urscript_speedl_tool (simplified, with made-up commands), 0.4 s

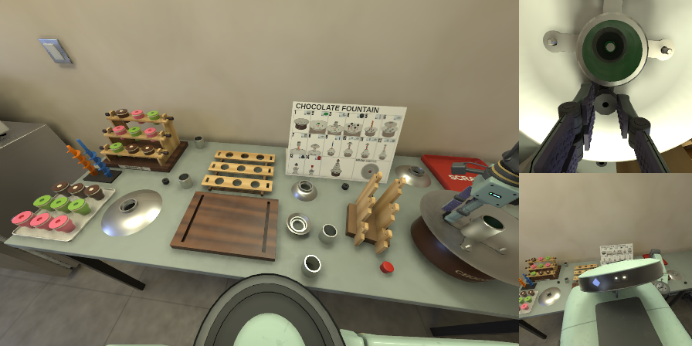R 547 424 262, 0 100 0, -72 0 -69, 23. Base. Camera 550, 0 71 70, 100 0 0

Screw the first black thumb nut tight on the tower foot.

speedl(in_tool([-0.002, -0.001, 0.000, 0.00, 0.00, 1.27]), a=5)
rq_move(221)
set_base([0.000, 0.000, 0.000])
